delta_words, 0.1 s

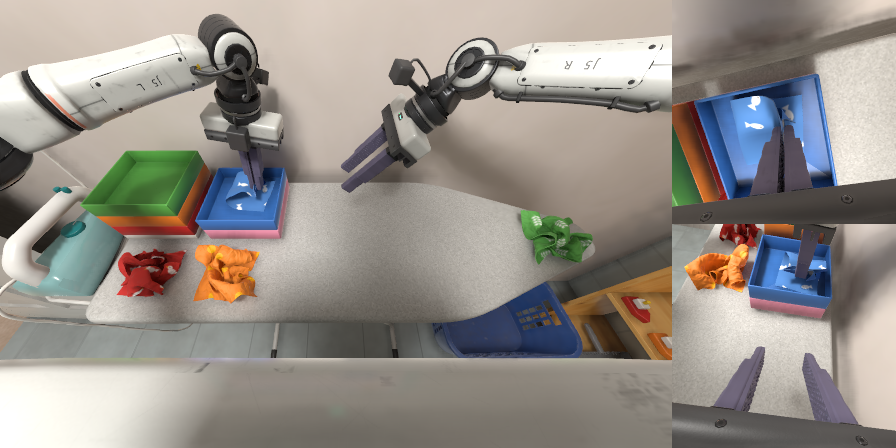R 27 333 360, -65 76 0, 0 -1 100, 50. L -184 370 377, -14 99 1, 99 14 -7, 3. Base. Head 0 55. Camera 1340, 0 82 57, 100 0 0

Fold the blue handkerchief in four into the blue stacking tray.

L right 3 down 8 away 1 tipaway 0 close 3 B500500500 E500500
